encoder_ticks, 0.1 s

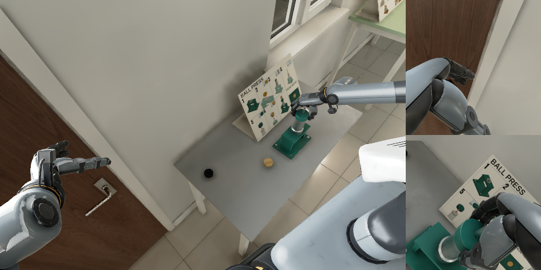R joints 8 99 -40 109 101 -21 -16, 481 -452 234, -2 1 -100, 91 41 -1, 51, tips 17 14 123, 27 81 125, 6 81 125, -13 41 59. L joints 71 135 -61 115 -50 42 -127, 494 346 681, 41 -62 -66, -81 -59 5, 96, tips 17 13 122, 29 -106 123, 6 -107 125, -18 -107 121. Torso joints 873. Camera 109 230 1102, 52 -24 -82, -55 -83 -10
2139,3176,1593,3287,3193,1810,1868,51,17,14,123,27,81,125,6,81,125,-13,41,59,2853,3583,1359,3352,1480,2524,601,96,17,13,122,29,-106,123,6,-107,125,-18,-107,121,873

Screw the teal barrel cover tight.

2110,3197,1555,3330,2866,1874,2266,36,18,33,121,26,70,123,6,70,122,-13,42,57,2854,3585,1361,3354,1480,2524,603,96,17,13,122,29,-106,124,6,-107,125,-18,-107,121,873
